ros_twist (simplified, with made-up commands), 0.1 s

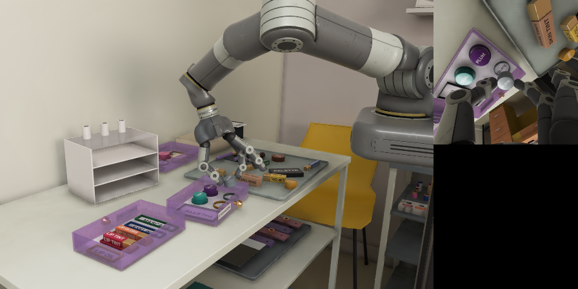R 491 82 75, -35 -1 -94, -75 -60 28, 33, tips 0 -29 175, 30 95 176, 0 27 177, -30 95 177. Base. Camera 91 1086 460, 38 -88 -26, -92 -40 1

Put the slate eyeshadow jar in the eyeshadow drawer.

twist: {linear: {x: -0.001, y: 0.002, z: -0.091}, angular: {x: 0.00, y: 0.00, z: 0.00}}
gripper: {position: 0.018}
thumb: {thumb_x: 0.000, thumb_y: 0.000, thumb_z: 0.000}
index: {index_x: 0.000, index_y: 0.000, index_z: 0.000}
middle: {middle_x: 0.000, middle_y: 0.000, middle_z: 0.000}
ring: {ring_x: 0.000, ring_y: 0.000, ring_z: 0.000}
cmd_vel: {linear: {x: 0.000, y: 0.000}, angular: {z: 0.00}}
